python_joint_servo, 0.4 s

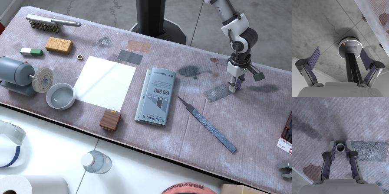R joints 89 -14 27 -9 -39 18, 809 -88 921, 40 1 -91, 3 -100 0, 23. L joints 130 0 65 0 -65 0, 680 249 1176, 0 0 -100, 0 -100 0, 96. Torso joints 770. Camera 956 -574 1664, -35 16 -92, 45 89 -1
right.servo_j([1.555, -0.240, 0.475, -0.150, -0.674, 0.311])
right.gripper.move(0.023)
left.servo_j([2.271, 0.000, 1.128, 0.000, -1.140, 0.000])
left.gripper.move(0.096)
torso.move(0.770)

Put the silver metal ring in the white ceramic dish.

right.servo_j([1.648, -0.245, 0.592, -0.125, -0.646, 0.307])
right.gripper.move(0.016)
left.servo_j([2.273, 0.000, 1.131, 0.000, -1.139, 0.000])
